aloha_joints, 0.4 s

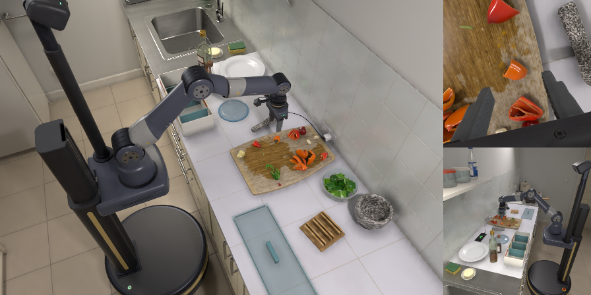R joints 3 58 44 0 77 -2, 677 -28 125, 0 0 -100, 1 100 0, 57. Torso joints 580. Base. Camera 118 -925 1226, 21 60 -77, 93 -37 -4
[0.046, 1.018, 0.774, 0.002, 1.344, -0.034, 0.52, 0.580, 0.000, 0.000, 0.000]

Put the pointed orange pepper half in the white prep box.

[0.054, 1.101, 0.736, 0.000, 1.293, -0.571, 0.46, 0.580, 0.000, 0.000, 0.000]
